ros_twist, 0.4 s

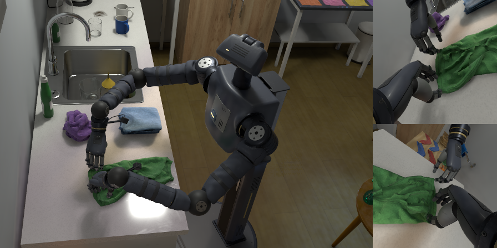R 593 -87 77, 0 0 -100, 41 91 0, 39, tips 15 22 124, 21 75 125, 4 77 125, -13 77 122, -28 79 110. L 620 59 67, 0 0 -100, -31 95 0, 30, tips 15 -25 124, 21 -70 125, 4 -71 125, -12 -72 122, -28 -73 109. Base. Camera 917 1126 1434, -37 -65 -66, -91 41 11

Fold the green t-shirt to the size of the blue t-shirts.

right_twist: {linear: {x: -0.002, y: 0.006, z: -0.078}, angular: {x: 0.00, y: 0.00, z: 0.02}}
right_gripper: {position: 0.043}
right_thumb: {thumb_x: 0.003, thumb_y: 0.001, thumb_z: -0.001}
right_index: {index_x: 0.001, index_y: 0.000, index_z: 0.000}
right_middle: {middle_x: 0.000, middle_y: 0.000, middle_z: 0.000}
right_ring: {ring_x: 0.000, ring_y: 0.000, ring_z: 0.000}
right_little: {little_x: 0.000, little_y: 0.000, little_z: 0.000}
left_twist: {linear: {x: 0.006, y: -0.012, z: -0.073}, angular: {x: -0.01, y: -0.01, z: -0.23}}
left_gripper: {position: 0.032}
left_thumb: {thumb_x: 0.000, thumb_y: 0.000, thumb_z: 0.000}
left_index: {index_x: 0.000, index_y: 0.000, index_z: 0.000}
left_middle: {middle_x: 0.000, middle_y: 0.000, middle_z: 0.000}
left_ring: {ring_x: 0.000, ring_y: 0.000, ring_z: 0.000}
left_little: {little_x: 0.000, little_y: 0.000, little_z: 0.000}
cmd_vel: {linear: {x: 0.000, y: 0.000}, angular: {z: 0.000}}
